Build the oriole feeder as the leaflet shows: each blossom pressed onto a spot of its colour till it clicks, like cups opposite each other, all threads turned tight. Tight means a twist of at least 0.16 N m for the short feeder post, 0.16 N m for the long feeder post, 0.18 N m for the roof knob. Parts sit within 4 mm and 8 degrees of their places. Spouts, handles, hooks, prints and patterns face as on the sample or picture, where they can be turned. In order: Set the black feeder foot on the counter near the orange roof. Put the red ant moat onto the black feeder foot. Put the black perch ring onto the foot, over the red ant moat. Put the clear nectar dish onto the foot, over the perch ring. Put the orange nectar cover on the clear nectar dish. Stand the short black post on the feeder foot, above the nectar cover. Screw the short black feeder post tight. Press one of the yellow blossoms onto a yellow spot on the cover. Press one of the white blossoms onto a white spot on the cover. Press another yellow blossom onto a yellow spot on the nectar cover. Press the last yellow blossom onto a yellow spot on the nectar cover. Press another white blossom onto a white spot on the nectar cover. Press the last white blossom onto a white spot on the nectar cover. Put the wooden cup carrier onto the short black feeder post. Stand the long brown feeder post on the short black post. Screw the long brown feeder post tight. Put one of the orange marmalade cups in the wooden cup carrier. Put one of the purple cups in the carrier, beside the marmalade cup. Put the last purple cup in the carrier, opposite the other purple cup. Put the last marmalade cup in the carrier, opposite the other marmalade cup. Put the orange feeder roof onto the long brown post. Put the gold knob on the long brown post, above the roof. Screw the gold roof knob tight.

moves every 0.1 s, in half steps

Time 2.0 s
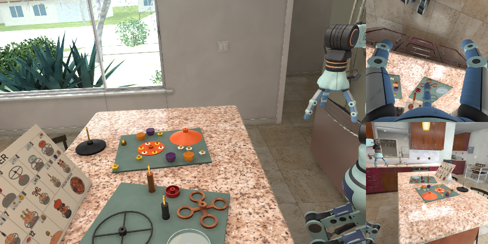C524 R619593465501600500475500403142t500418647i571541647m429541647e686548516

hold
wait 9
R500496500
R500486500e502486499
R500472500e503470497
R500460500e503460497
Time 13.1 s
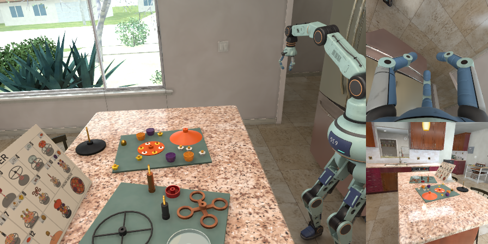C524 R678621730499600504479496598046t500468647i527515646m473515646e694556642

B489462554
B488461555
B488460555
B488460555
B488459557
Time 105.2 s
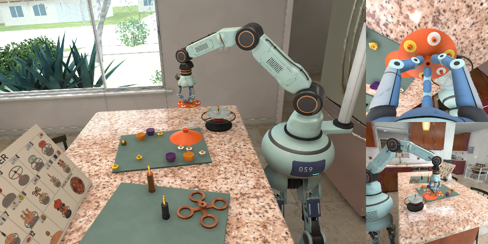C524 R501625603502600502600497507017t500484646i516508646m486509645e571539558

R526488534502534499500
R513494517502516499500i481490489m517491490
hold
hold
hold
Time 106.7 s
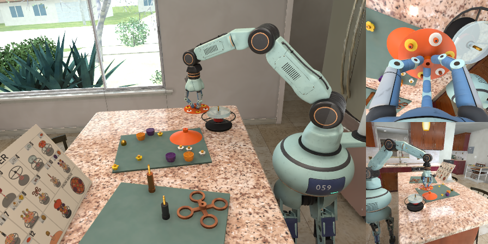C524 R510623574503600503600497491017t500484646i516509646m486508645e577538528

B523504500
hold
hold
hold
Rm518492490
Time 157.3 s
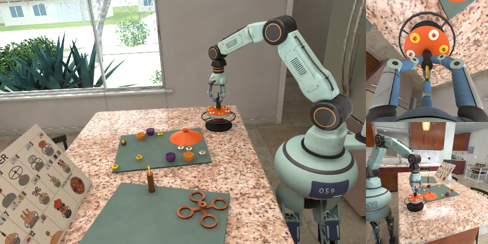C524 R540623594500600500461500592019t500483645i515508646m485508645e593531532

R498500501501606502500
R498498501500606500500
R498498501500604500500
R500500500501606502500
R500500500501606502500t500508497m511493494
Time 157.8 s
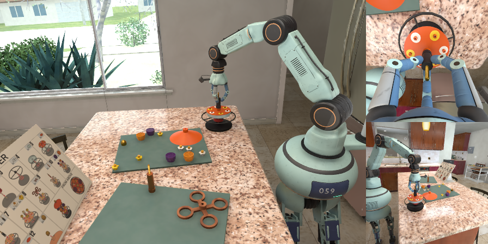C524 R540623593500600500556500583019t500483645i515508645m485509645e593531532

R498498501501606502500
R498500501500600500500t500504499i493497497m506495497
R498500501500562500500t500505498i492497497m507494496
R500500500500522500500i492500497m505493497
Ri490500497m505491496
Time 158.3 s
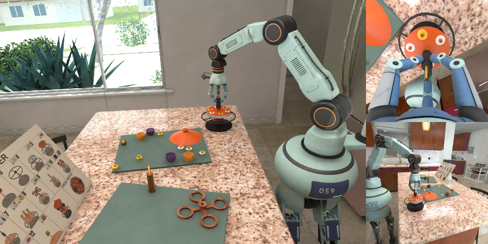C524 R540623593500600500592500539019t500482646i516506646m486511645e593531532

Rt500506497i489500496m507490495
Rt500505497i491499496m506493496
Rt500502499i497500499m502497499
R500500500500496500500t500499500i501501500m499501500
R500498500500494500500t500497500i503502500m497502500
R500500500500486500500t500496500i503502500m497502500
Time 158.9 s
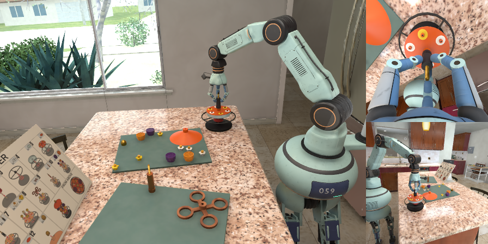C524 R540623593500600500591500541022t500481645i518507646m485512646e593531532

R500500500500452500500
R500500500500416500500i502502500m497500500
R500500500500400500500t500498501i501503501m497500501
R500500500500398500500m497499501
R500500500500398500500i501502501
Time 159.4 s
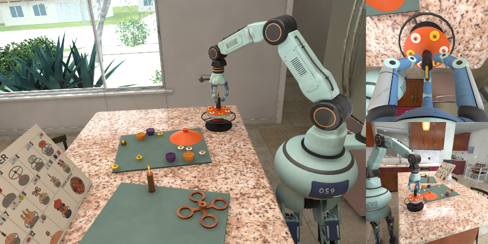C524 R540623593500600500540500592030t500477646i521510646m481512646e593531532

R500500500500404500500
R500500500500440500500t500499500i500501500m499500500
Ri500501500
hold
hold
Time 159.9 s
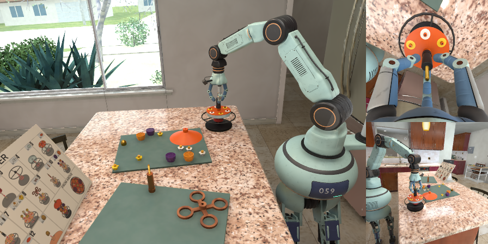C524 R540623593500600500495500600032t500476646i521512647m479512646e593531532

Rt500510500i495497500m509495500
hold
Rt500505500i495497500m504497500
Rt500499500i495497500m500500499
R498500501t500506497i494497497m508495496
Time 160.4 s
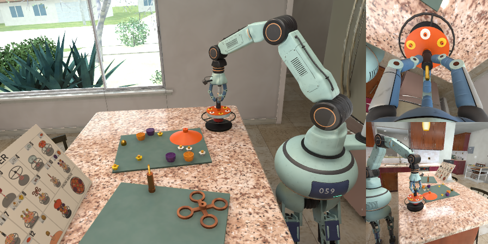C524 R540623593500600500496500600021t500481647i516509647m483510647e593531532

Rt500516493i483490490m520488489
Rt500521489i478488485m525485484
Rt500519491i480488487m524486485
Rt500518491i480489487m523487486
Rt500517491i481489488m522487486
Rt500517492m522487487
Rt500516492i482489489m521487487
R500498500500502500500t500518491i480488487m524486485
R500498500500508500500t500516492i482490489m521487487
R500498500500512500500i483490489m520487488
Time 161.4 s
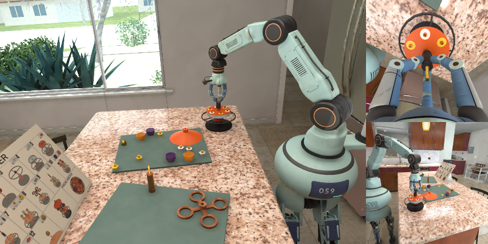C524 R540623593500600500498500600017t500484646i515508646m485509647e593531532

R498498501500514500500
R498498501500514500500
R500498500500514500500i481490489m521486487
R500498500500514500500t500519490i478490486m523484485
R498498501500514500500t500521489i475489484m524482483
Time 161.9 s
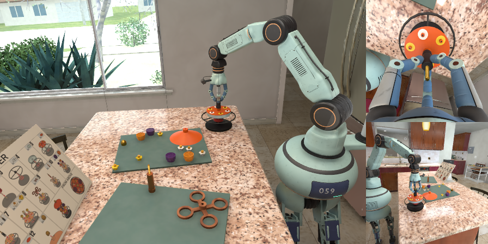C524 R540623593500600500511500599017t500484646i516507646m487510647e593531532

R498498501500514500500t500521488i474489483m524481482
R498498501502512499500
R498498501502514499500
R498498501501514502500
R498498501501514502500
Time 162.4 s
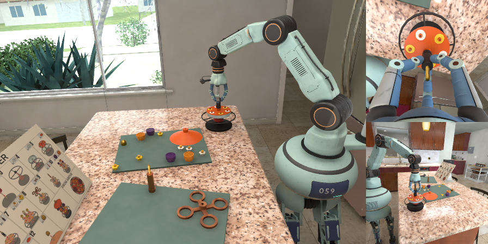C524 R540623593500600500523500597017t500484646i515507646m487510646e593531532

R498498501500514500500
R498498501500514500500i473490483m523480482
R498498501500514500500
R498498501500514500500
R498498501500514500500
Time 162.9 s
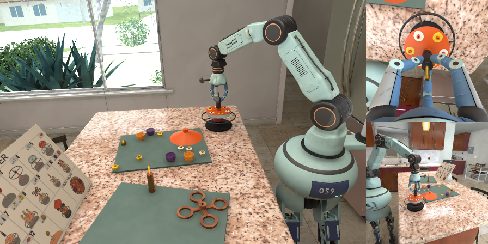C524 R540623593500600500535500594017t500484646i515507646m487510646e593531532

R498498501501514502500i473491483m522479482
R498498501501514502500
R498498501500514500500
R498498501500514500500m522478482
R498498501500514500500
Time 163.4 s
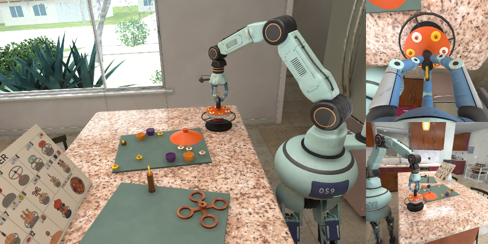C524 R540623593500600500546500589017t500484646i515507646m487510646e593531532

R498498501500516500500
R498498501500516500500i472492483m522477482
R498498501500514500500
R500498500501512502500
hold
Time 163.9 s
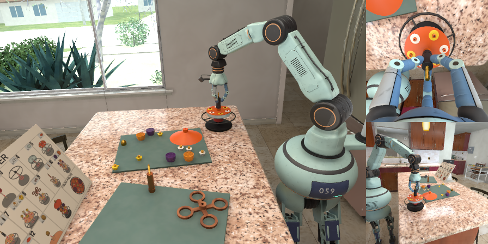C524 R540623593500600500557500582017t500484646i516507646m487510647e593531532

hold
Ri472493483m521476481
hold
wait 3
Ri472494483m521475481
R498498501
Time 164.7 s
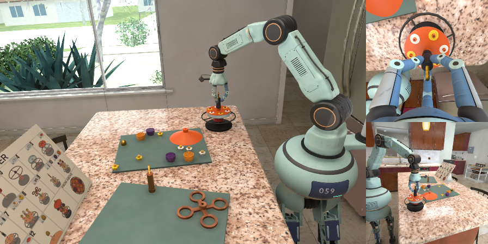C524 R540623593500600500557500582017t500484646i515507646m486510646e593531532

R499496502
hold
hold
Rt500511495i486495493m513489492
Rt500499500i500500501m501500500
Rt500498500i502501500m498501500
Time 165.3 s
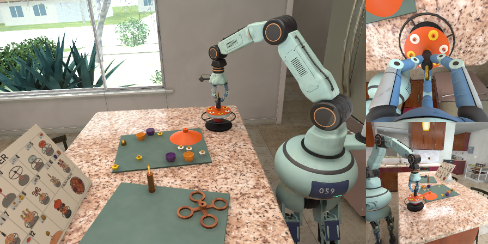C524 R540623593500600500557500582020t500482647i516507647m485511647e593531532

Rt500496500i503503500m496501500
Rt500493499i506505499m493503499
Rt500493500i505504500m493502499
Rt500496500i503503500m496502500
Rm499500500
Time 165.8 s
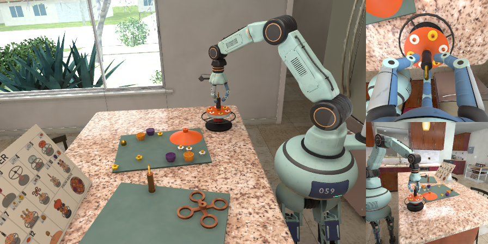C524 R540623594500600500558500582034t500475646i522512646m478513647e593531532

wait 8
R500502500
hold
hold
hold
Rt500512500i490495500m510494500
Rt500507497i491495496m509494496
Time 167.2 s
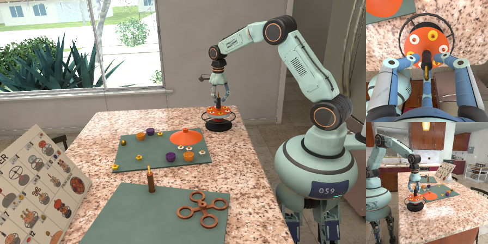C524 R540623594500600500558500582030t500477647i520511647m480512647e593531532

Rt500503500i497499500m503498500
Rt500501500i500499500m501499500
Rt500513495i486492493m516491492
Rt500524487i472484481m529483480
Rt500521488i475486482m527484481
Rt500520489i476486483
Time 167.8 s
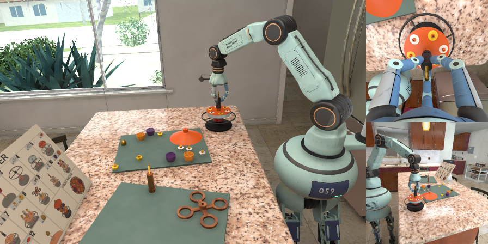C524 R540623594500600500558500582017t500483645i514508645m485509646e593531532

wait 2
R500498500500502500500i476487484
R500498500500508500500
R500498500500512500500
R500498500500514500500t500521488i474486482m527483480
R500498500500514500500t500524486i471484478m529481477
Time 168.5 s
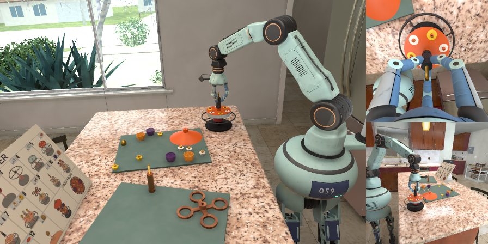C524 R540623594500600500564500577017t500483645i514507645m486510646e593531532

R500498500500514500500t500527483i468483474m532479473
R500498500500514500500t500528482i466483472m532478471
R498498501500514500500
R498498501500514500500
R498498501500514500500
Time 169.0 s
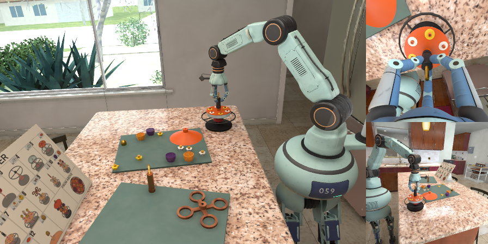C524 R540623593500600500573500568017t500484645i515506645m488511645e593531532

R498498501500514500500i465485473m530476472
R498498501500514500500
R498498501500514500500i464486472m529474472
R498498501500514500500
R499498502500514500500
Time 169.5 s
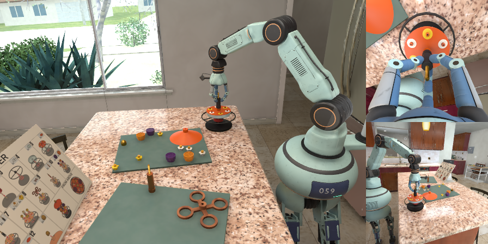C524 R540623593500600500581500559017t500484645i516505645m489512645e593531532

R499498502500516500500i463488472m528473472
R498498501502516499500
R498498501502514499500i462489472m527472472
R499498502500514500500
R499498502501516502500t501527483m527471472
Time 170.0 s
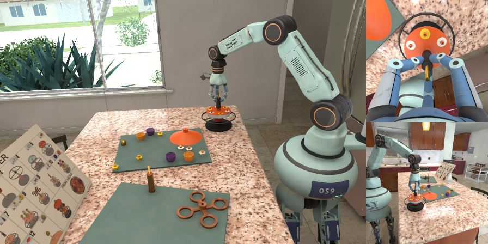C524 R540623593501600500588500548016t500484645i516505645m488512645e593531532

R499498502501516502500
R499498502500514500500t501527483i461490472m527470472
R499498502500514500500
R499498502500516500500t501527483i461491472m526469471
R499498502500514500500
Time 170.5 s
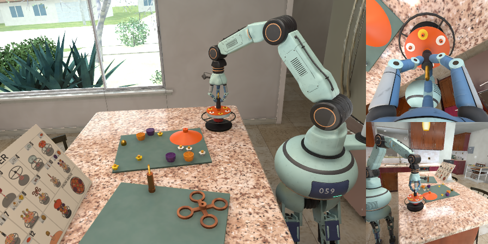C524 R540623593500600500593500537016t500484645i516505645m488511645e593531532

hold
Rt501527483i461492472m526468471
hold
Rt501527483i460493472
Rt501527483m526468470
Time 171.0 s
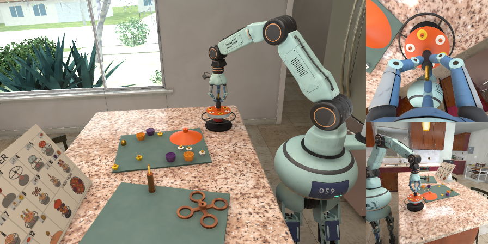C524 R540623593500600500594500535016t500484645i516505645m488511645e593531532

Rt501527483i460494472m526467470
Rt501527483
Rt501527483
Rt502527483m526467470
Rt502527483i460494472
Rt501515493i478493488m519483486
Rt500501500i499500500m501500500
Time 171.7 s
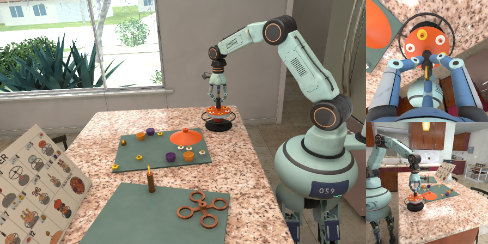C524 R540623593500600500594500535017t500484645i516505645m488511646e593531532

Rt500498500i502501500m498501500
Rt500496500i503503500m496501500
R500500500t500494500i504504500m494501500
Rt500493501i504505501m493500500
Rt500496501i503505501m494499500
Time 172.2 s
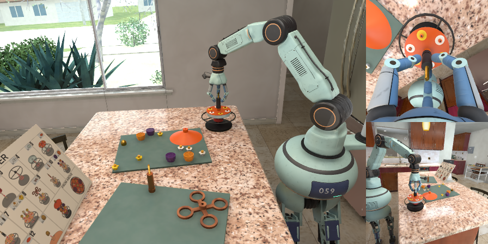C524 R540623594500600500594500534029t500477646i520509646m481514646e593531532

Rm497499500
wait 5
Rt500499500
hold
hold
R500484500t500494500i506504500m494503500
R500462500
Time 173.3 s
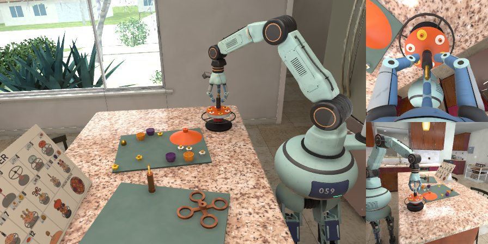C524 R540621594500600500594500534036t500473647i523513646m478513646e593531532

R500436500
R497414497500498500500
R486406487501494502500
R471414477501486504500
R447442461500476506500
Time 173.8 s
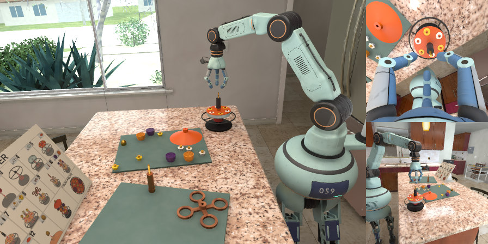C524 R537600591498600501592501539047t500469647i527516646m473516646e596527527

R428474445500468508500
R418504438503464510500
R417520436505462509500
R417528436505462509500
R417530436505462511500
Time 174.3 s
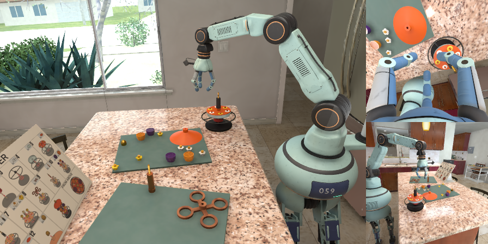C524 R515600575490600502574506567047t500469647i527516646m473516646e589528520

R417532436505462511500
R417530436505462511500
R416530437507462510500
R416530437507462510500
R417530434509462510500
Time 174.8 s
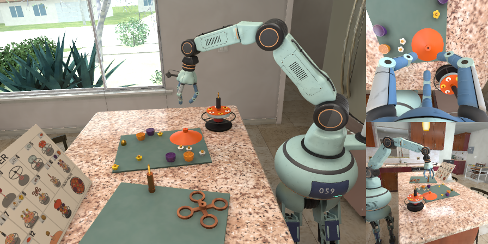C524 R492609557481598502545507589047t500469647i527516646m473516646e579533515

R417530436510462512500
R417530436510462512500
R418530438511464509500
R417532436511464509500
R415532435512464511500
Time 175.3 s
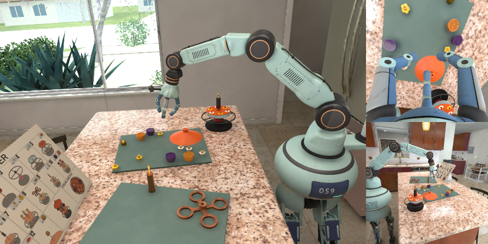C524 R469617539471596503510500599047t500469647i527516646m473516646e568542509

R417530436513464511500
R418530438513464511500
R420532439513466509500
R423536441513468509500
R431544447513470509500
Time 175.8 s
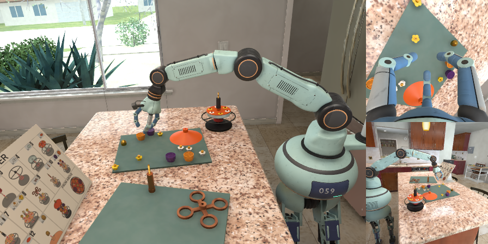C524 R447626522462593504478487597047t500469647i527516646m473516646e555558503

R442554456513476509500
R461562472508484506500
R476566482505490503500
R488558493
R495544497501498502500
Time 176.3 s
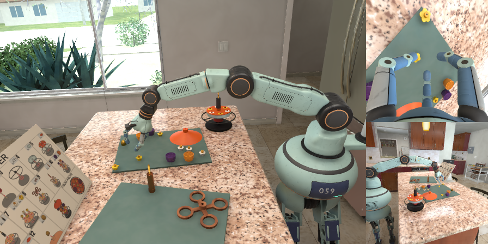C524 R437642515458591505465479591047t500469647i527516646m473516646e548572500

R500522500
R502506499
hold
hold
hold
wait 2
